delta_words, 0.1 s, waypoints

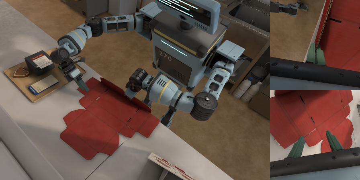R -169 816 693, 57 76 -30, 47 -60 -64, 61. L 88 836 680, -6 97 25, -56 17 -81, 3. Base. Camera 890, 10 75 65, 99 -13 0

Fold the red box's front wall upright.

R left 21 down 18 away 1 tipnear 6 cw 2 tipright 13 L left 7 down 5 near 9 tipaway 13 tipright 9 close 3 B500500500
